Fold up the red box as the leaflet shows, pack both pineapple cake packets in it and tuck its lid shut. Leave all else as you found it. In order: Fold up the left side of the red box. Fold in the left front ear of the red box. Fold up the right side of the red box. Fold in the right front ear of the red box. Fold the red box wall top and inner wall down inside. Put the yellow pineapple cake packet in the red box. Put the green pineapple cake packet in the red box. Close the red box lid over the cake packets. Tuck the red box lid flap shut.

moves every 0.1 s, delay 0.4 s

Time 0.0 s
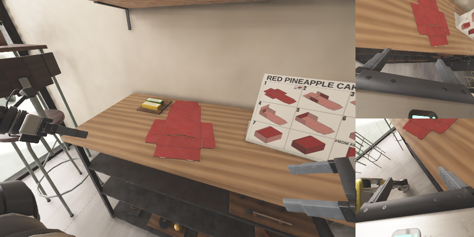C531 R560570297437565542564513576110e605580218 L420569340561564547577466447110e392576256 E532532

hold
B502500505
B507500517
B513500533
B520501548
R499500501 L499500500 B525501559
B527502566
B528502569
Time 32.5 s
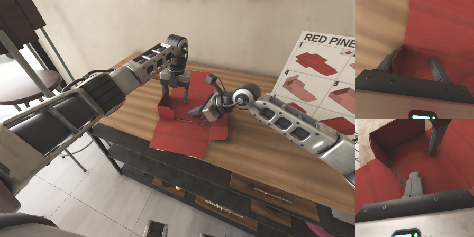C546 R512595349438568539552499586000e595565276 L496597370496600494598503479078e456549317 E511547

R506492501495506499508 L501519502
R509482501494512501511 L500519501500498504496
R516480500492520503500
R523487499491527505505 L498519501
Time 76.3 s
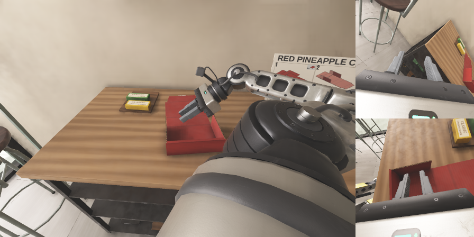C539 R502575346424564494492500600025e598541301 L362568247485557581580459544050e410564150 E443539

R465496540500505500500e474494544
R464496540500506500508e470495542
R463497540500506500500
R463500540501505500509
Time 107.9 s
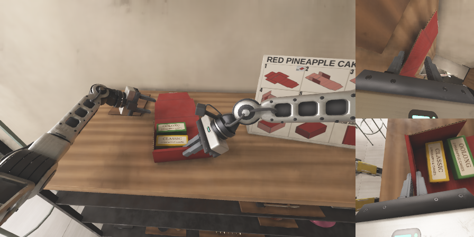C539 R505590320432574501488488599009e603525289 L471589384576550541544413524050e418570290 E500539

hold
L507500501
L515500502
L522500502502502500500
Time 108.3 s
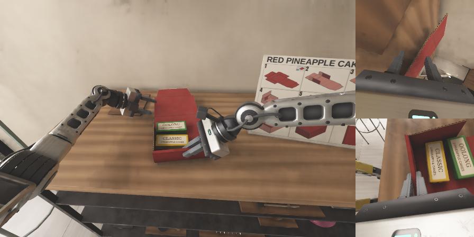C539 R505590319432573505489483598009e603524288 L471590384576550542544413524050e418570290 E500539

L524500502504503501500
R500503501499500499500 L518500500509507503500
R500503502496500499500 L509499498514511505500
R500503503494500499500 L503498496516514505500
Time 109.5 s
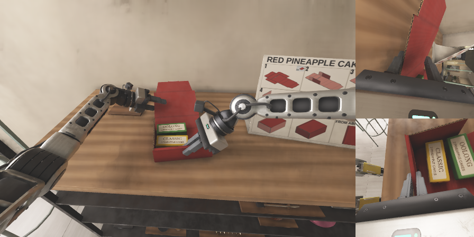C539 R505590321433574494488498599009e602527290 L482586380583544534554422469051e422570292 E500539

L505492483518516506500
L505494482518516506500
L506495482518516506500
L506496481518516506500
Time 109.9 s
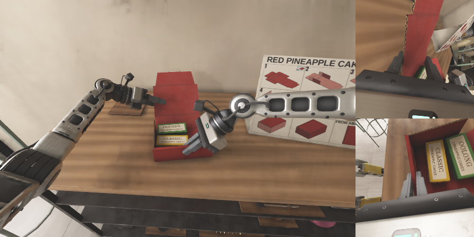C539 R505590321433574494489499599009e601527291 L483579374586544527550441437051e420570291 E500539

L505498481518516506500
L505500480518516506500
L505501481518515505476
L503501487514512504500
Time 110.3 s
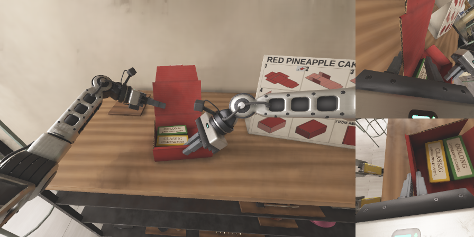C539 R505590321433574494489499599009e601527291 L485576367587546519537466413051e418571290 E500539

L502502495509509503462
L501501503505505502500
L502502508501501501494
L501502510
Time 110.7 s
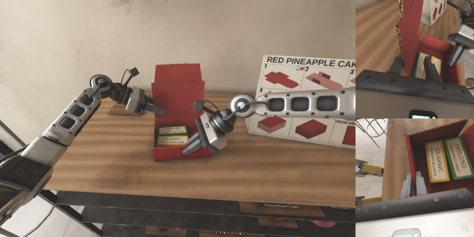C539 R505590321433574493489499599009e601527291 L486576359587548513518494402031e416572288 E500539

R500503498499498500500 L500501511
L500500509501498500500
R500503498499498500514 L500500506503498501500
R499503497499498500505 L500501504507498501500
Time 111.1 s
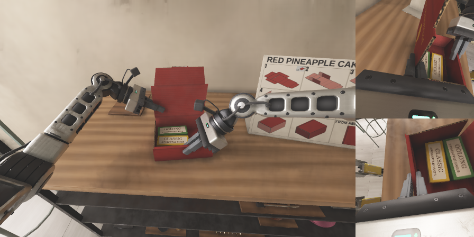C539 R505590321433574494490499599009e601527291 L486576359586550509511500401003e416570289 E500539

R499501499500499500514 L499503502510498501500
L499502501512498502500
R500499498 L499502501512498502500
R500496500 L500503500509500501500
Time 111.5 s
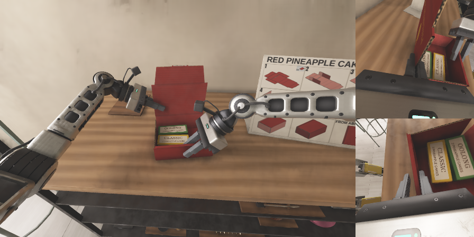C539 R505590321433574493489500599023e601527291 L486576362586550509510501401003e418569291 E500539

R501491501 L500502501505500501500
R504481502500500501500 L500502501
R509471505501499502504e508489492
R520465512502499504500
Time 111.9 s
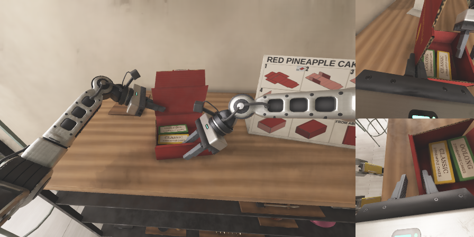C539 R505591321434574493488500599037e601527291 L486577362585549519512516402002e415572287 E500539

R529462520503499505504
R533462528503499506500
R531462535503499507503
R527465541504499508500
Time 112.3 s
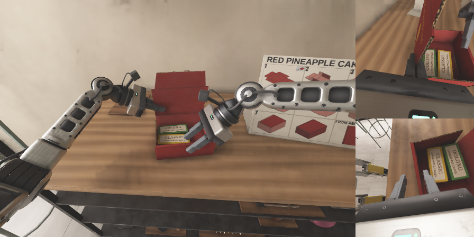C539 R508581322432573493487498599041e603524289 L486577362585549520511521403002e415573287 E500539

R522467545504499507504
R516469549504499507500e482496516
R511471551504500507504
R504475549504500506500
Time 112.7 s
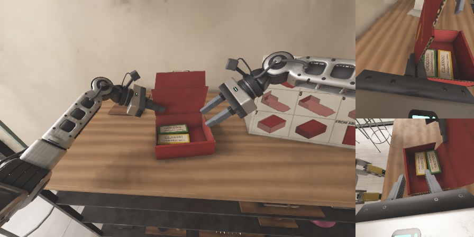C539 R520566333426567495487493599048e609524283 L486577362585549520512521403002e415573287 E500539

R497480546504500506500
R491485540503500505500
R487490530503501504500
R487494519502501502500
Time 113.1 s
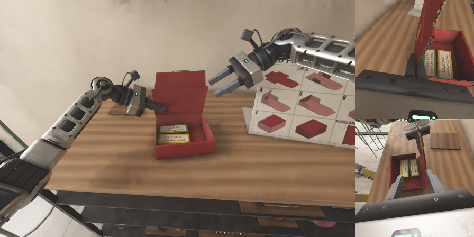C539 R528552354419559498487486598056e602523290 L486577362585549520512521403002e415573287 E500539

hold
hold
hold
hold
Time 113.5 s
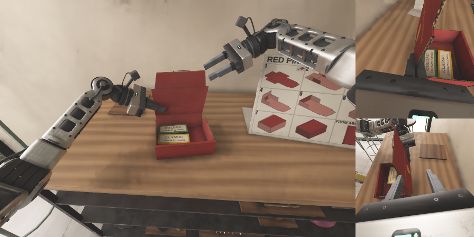C539 R524544371415552500488479597056e585524300 L486577362585549520512521403002e415573287 E500539

hold
R492498500
R484496498499500500500
R480496491498500500500
R484497484
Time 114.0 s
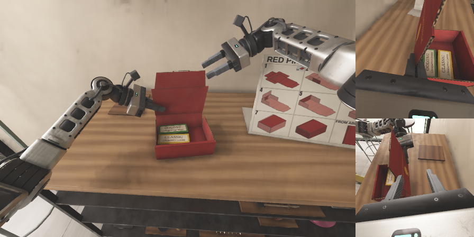C539 R523544372415552501488479597056e582523301 L486577362585549521512521403002e415573287 E500539

R492503477
R499510473
R502519476e526505487
R502528483499500500496
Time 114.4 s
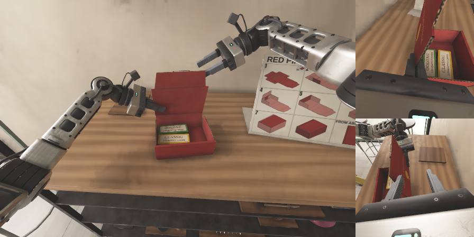C539 R517543371415552500488481597056e582523301 L486577362585549521512521403002e415573287 E500539

R501536493
R500536501500499499482
R500530505500499499500
R500522508500500499481
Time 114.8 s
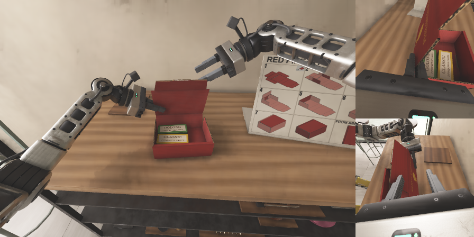C539 R516544362414552501489480597055e594523296 L486577362585548521511523403004e415573286 E500539

R500516506
R499513504500500499494
R500511503
R500510502500500500511
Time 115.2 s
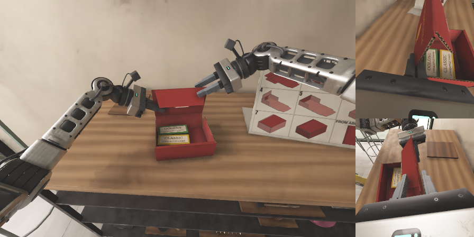C539 R516556359414551500489481598033e595529295 L486578362585549521512520403003e415573287 E500539

R500507501
R500504500500500499527
R501502497
R504500494
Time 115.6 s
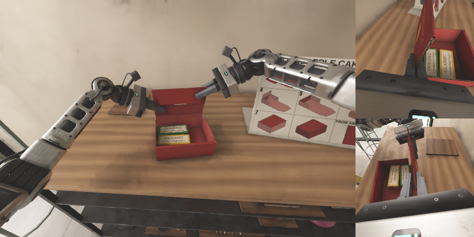C539 R516562361414552500489481598011e594531296 L486578362584549521512521403003e415573287 E500539

R512495494
R521490495500500500504
R529486495501500500500 L500500499501500500500
R533485491503501499508e522490483 L500500499503500500500
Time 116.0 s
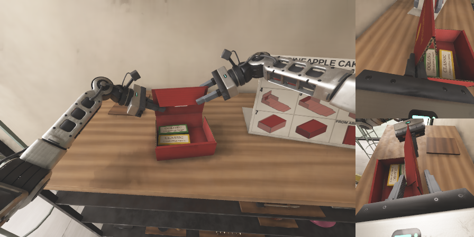C539 R516564361415552500488481598046e594532296 L486577362585549521512520403003e415573287 E500539

R527491478508502498500 L500501497509500501500
R517499465512503497508 L500501495515500502500
R504505456513504496500 L500502494519500502500
R492507453514504495508 L500502494521500502500e494515481
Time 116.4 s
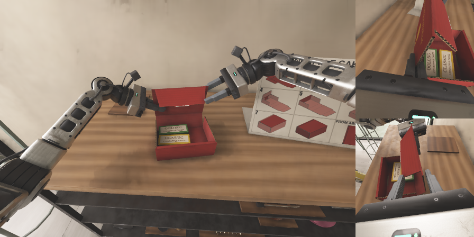C539 R522561358415552500489481598050e600531292 L487577362585549521512521403003e415573287 E500539

R481508454514504494500 L500502494522500502500
R474509458514503494508 L500502494522500502500
R471509467512502495500 L500503495519501502500
R472507477510502496500e496484504 L500503496516501501500
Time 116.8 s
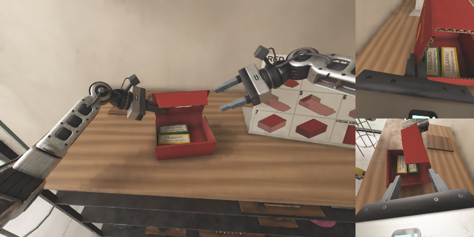C539 R532558345417555513493466594066e615528277 L487578360583546530511539409003e412576282 E500539

R473507482509502496508e491479511 L500503497514500501500
R472508487508502496500e485484519 L500502497512500501500
R471508493507502495500e484498525 L501501497510500501500
R470508497508502495500e482514529 L500502498509500501500
